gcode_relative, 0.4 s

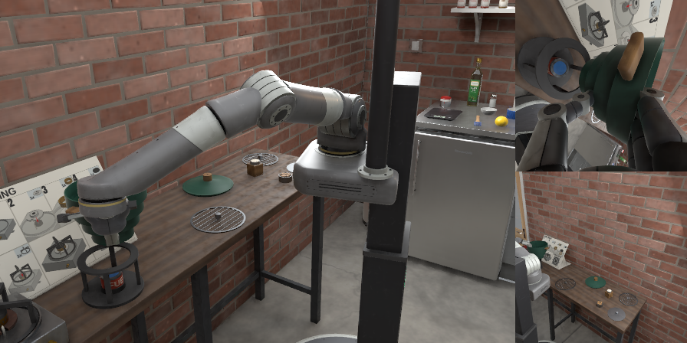R 548 459 226, 50 -63 -59, 37 -46 80, 4, tips 0 -19 176, 30 11 175, 0 8 175, -30 11 175. Camera -157 1295 762, 32 -87 -37, -94 -34 -2

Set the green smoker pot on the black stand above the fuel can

G91 G1 X-13.9 Y44.9 Z-14.6 A-0.1 B0.0 C1.6 S0.0
